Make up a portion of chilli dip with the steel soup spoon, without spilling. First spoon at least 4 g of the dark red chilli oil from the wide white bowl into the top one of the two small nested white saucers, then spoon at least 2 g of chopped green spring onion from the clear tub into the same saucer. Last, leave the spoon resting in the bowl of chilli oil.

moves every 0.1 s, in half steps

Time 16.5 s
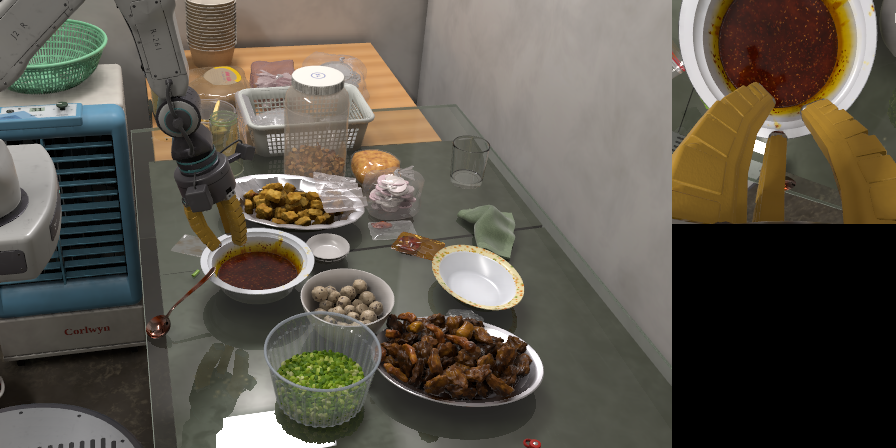C533 R463697532526597503581480445027e427575528

R436524442499520516500
R442532447499520516500
R456538458501516512500
R471538471499510506500
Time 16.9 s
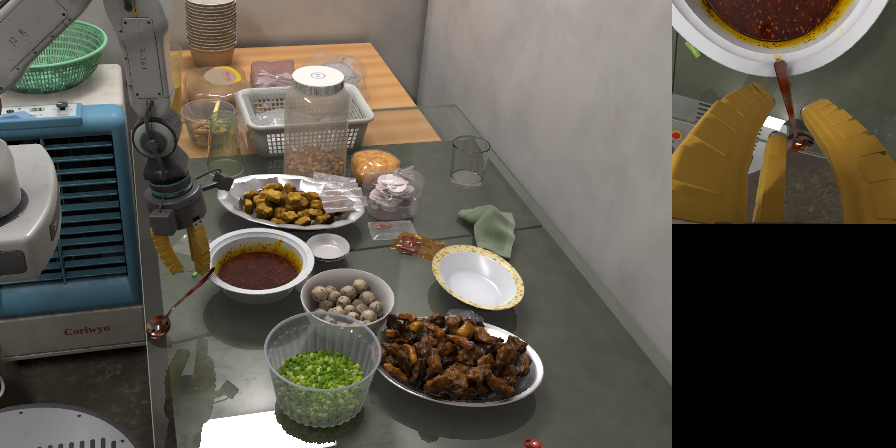C533 R450703522516599500574488434027e430577522

R486526485501504504500
hold
hold
R503504495499498504500
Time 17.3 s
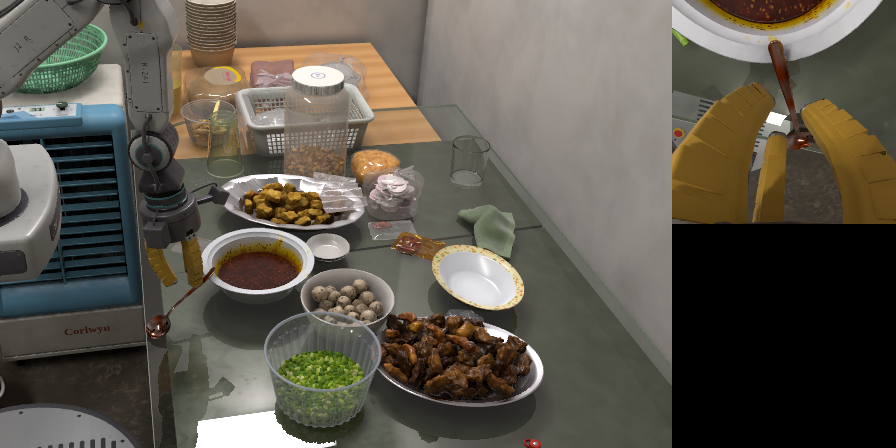C533 R448706520514599500573490432027e433580520

R505512495500496510500
R507518494501496512500
R505522497500496510500
R502524498
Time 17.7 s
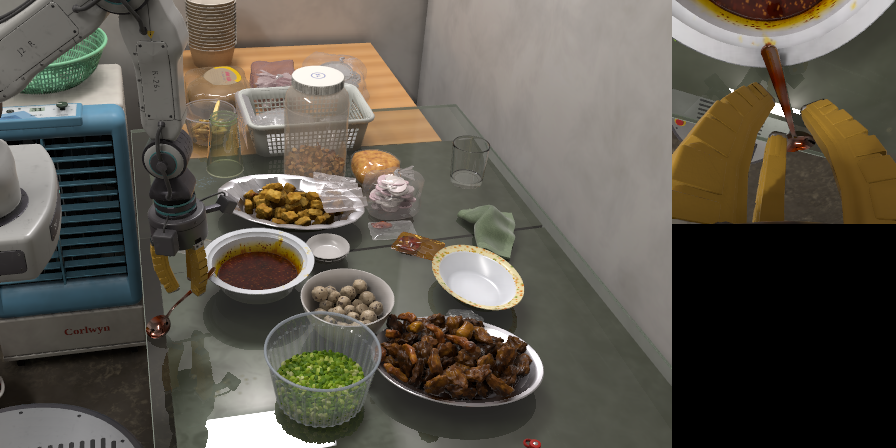C533 R450710519506600500575495434027e435584519

R502522498
R502518500500500500500
R502514500
R500508500
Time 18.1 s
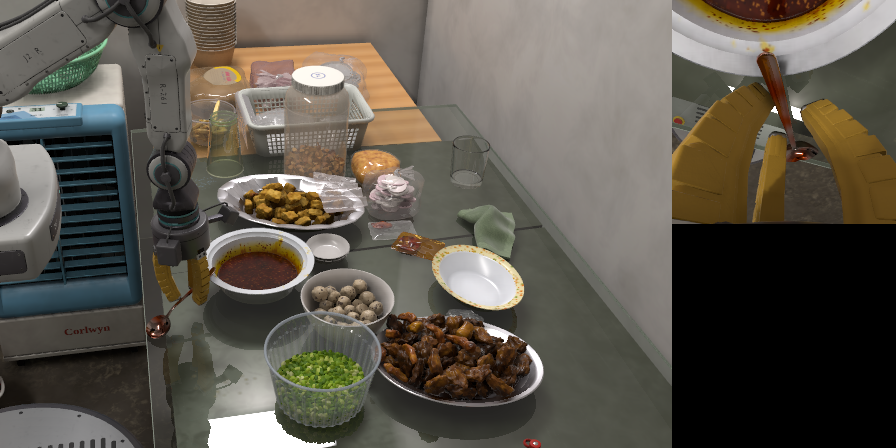C533 R450714519505600500576496435027e438588519

hold
hold
R498500500500504500481
R498500500500506500500
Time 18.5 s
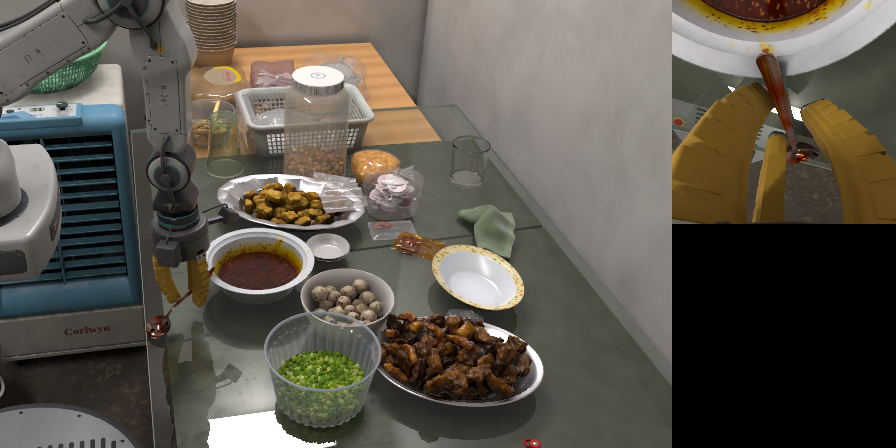C533 R450715519506600500575496434027e439588519

hold
hold
hold
hold
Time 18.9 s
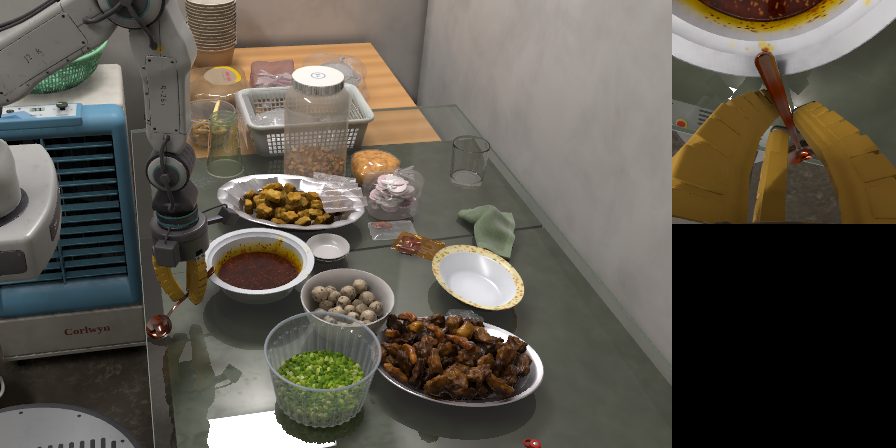C533 R449715519506600500574496433012e439588519

hold
hold
R500502500500500500497
R500502500500500500497
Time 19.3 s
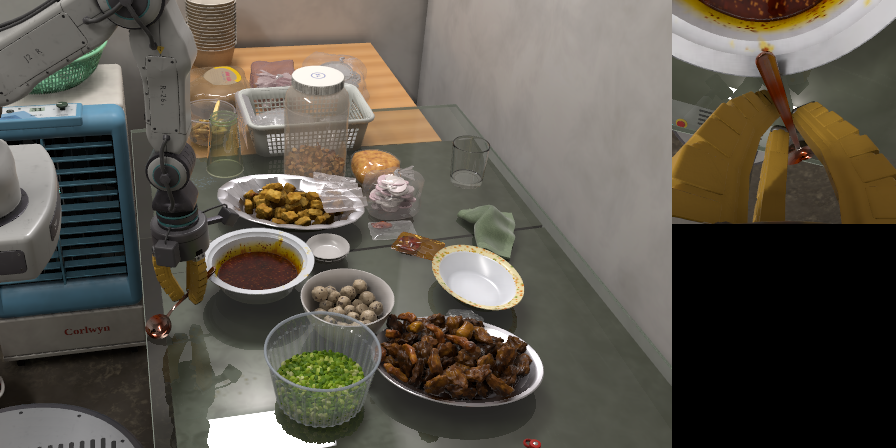C533 R449715519506600500574496433012e439588519

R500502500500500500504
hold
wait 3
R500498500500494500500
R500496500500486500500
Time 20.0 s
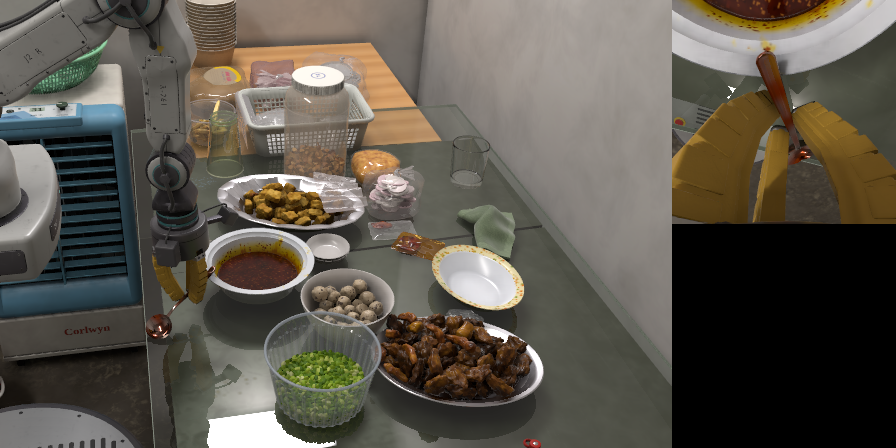C533 R449714519506600500576496435011e438588519

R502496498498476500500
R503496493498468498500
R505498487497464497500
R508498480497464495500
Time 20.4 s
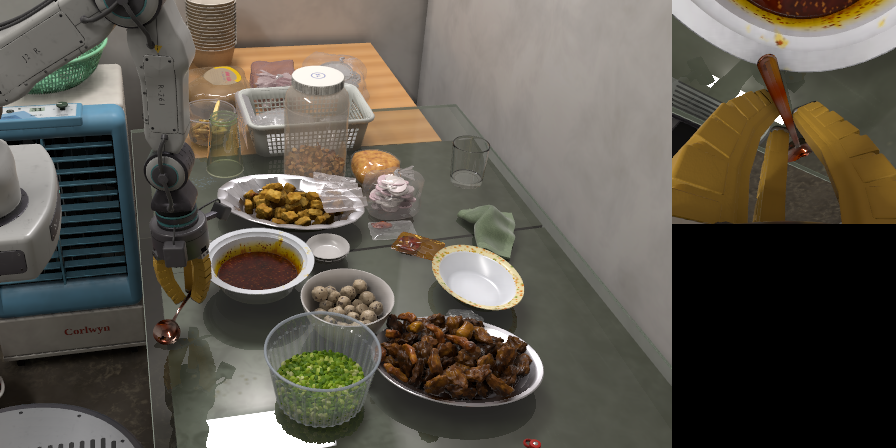C533 R450714517507600500589493455015e438587518

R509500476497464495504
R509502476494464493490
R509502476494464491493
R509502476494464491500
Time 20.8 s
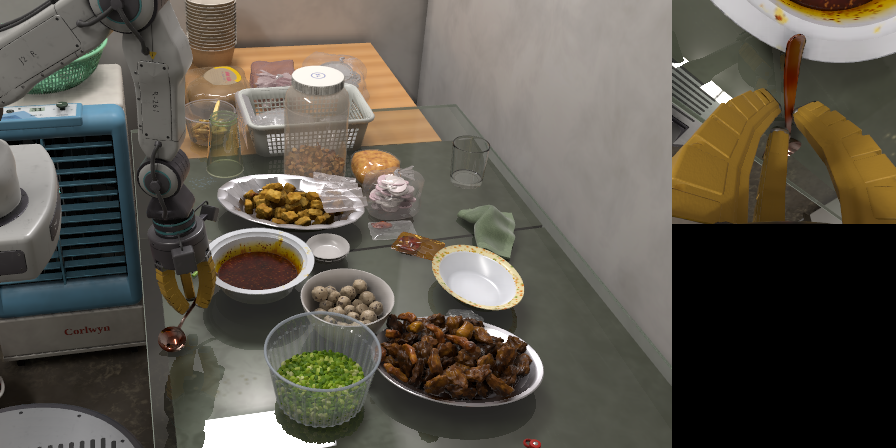C533 R452714512513599498597486482014e438587514

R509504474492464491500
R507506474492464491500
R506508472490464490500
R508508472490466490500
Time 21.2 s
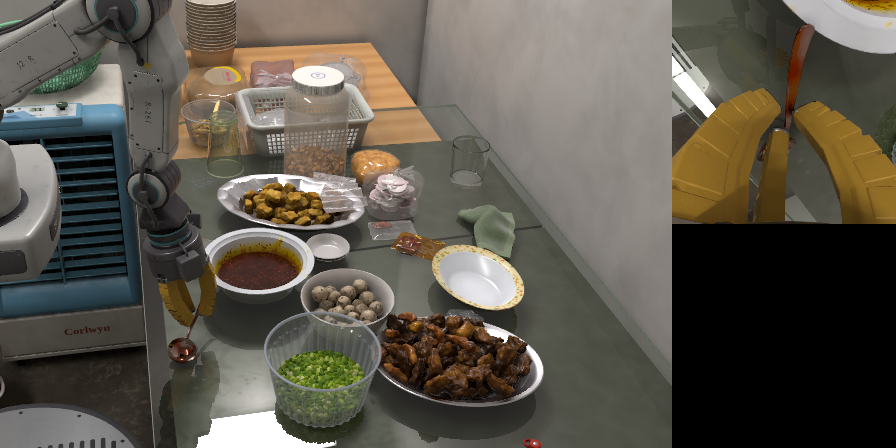C533 R454715507520598497598480507014e438589510

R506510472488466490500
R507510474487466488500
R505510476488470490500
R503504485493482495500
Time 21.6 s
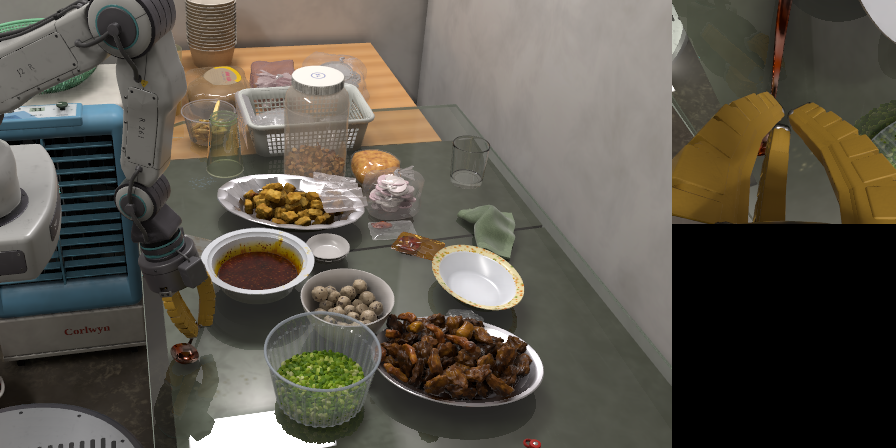C533 R455717501529595493591475534007e440593505

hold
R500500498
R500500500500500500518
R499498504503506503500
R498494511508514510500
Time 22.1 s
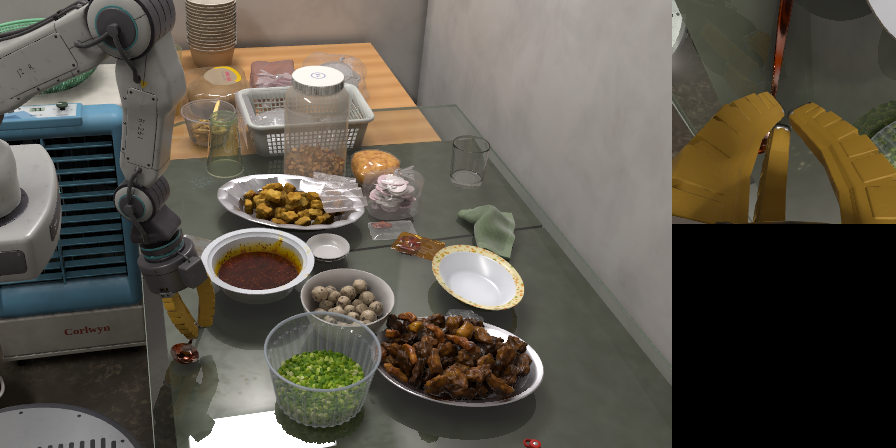C533 R455717501528596493591476533007e440592505

R499492516512522516500
R499494523512528520500
R497498525511532524500
R496502528509534525500
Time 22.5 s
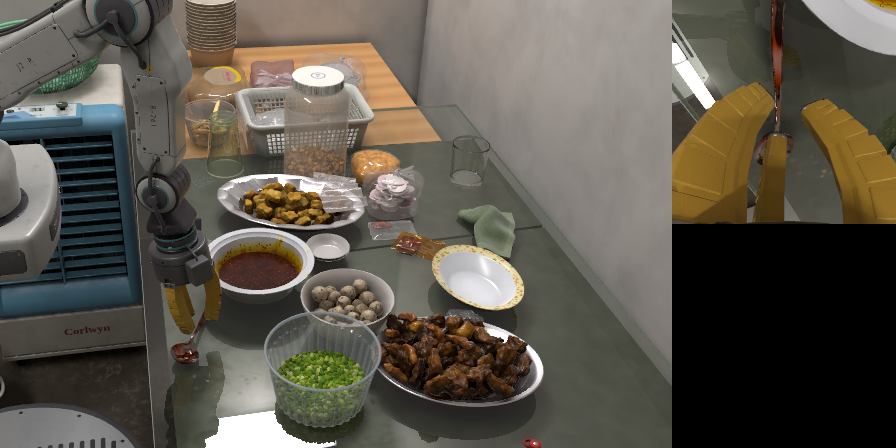C533 R454716506513599498598488513027e439590509

R497508523507528521500
R498516517504520518500
R500522508502512510500
R500528502
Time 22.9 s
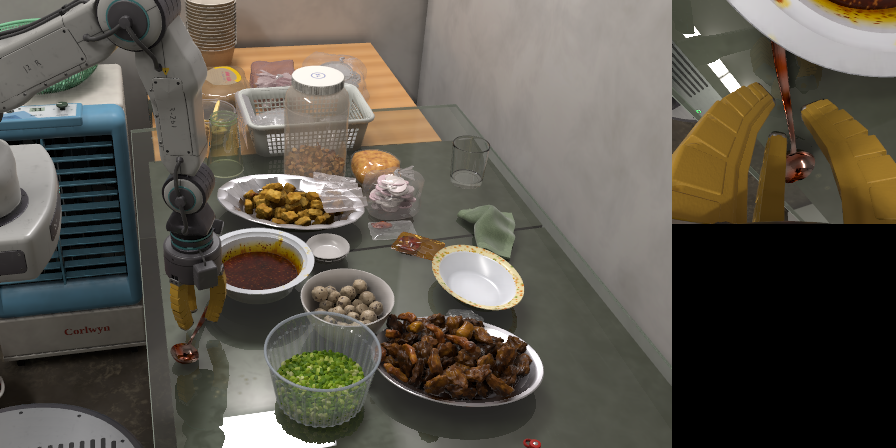C533 R454719510500600500600500496027e441593511

R500526498
R500520498
R500510500
R500504500
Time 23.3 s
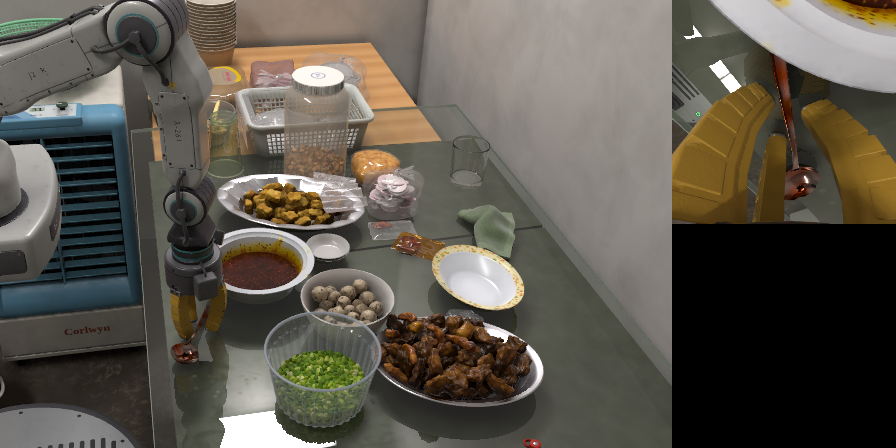C533 R454723510500600500600500496027e443597511

hold
hold
R497500505500508500500
R496500509500514500500
